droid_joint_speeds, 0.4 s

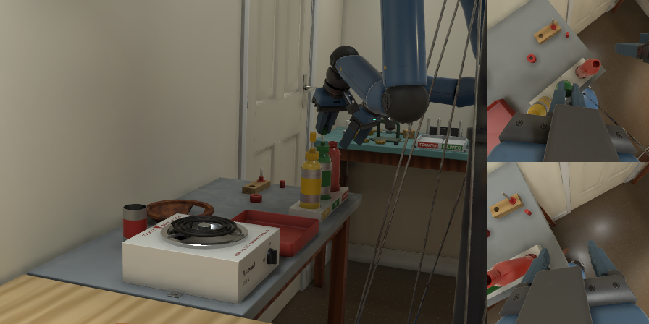R joints -1 -26 119 -4 -63 5, 384 -224 153, 50 -5 -86, -7 -100 2, 76. L joints -37 -20 129 -1 -79 1, 350 18 231, 41 -29 -87, -58 -81 0, 15. Torso joints 845. Base. Camera -582 1660 521, 58 -79 -21, -80 -60 2

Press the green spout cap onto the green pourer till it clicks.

[0.00, 0.00, 0.00, 0.00, 0.00, 0.00, 0.19, -0.01, 0.00, -0.03, 0.00, 0.03, 0.01, 1.00, 0.000, 0.000, 0.000, 0.000]
